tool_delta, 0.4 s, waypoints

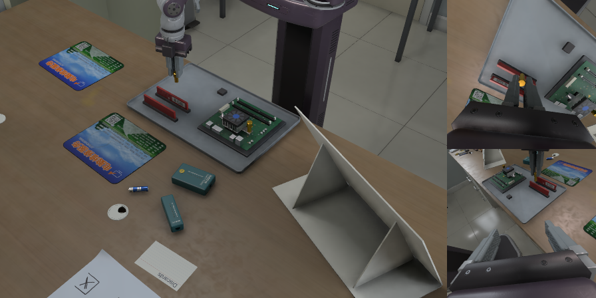R -138 845 1554, 21 59 -78, -96 -2 -28, 94. L -144 887 1258, -1 100 0, 94 1 -34, 15. Base. Camera 1002, 0 69 72, 100 0 0

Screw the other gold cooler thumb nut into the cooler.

R500500500500500500500 L482551492499500424493 B500500500
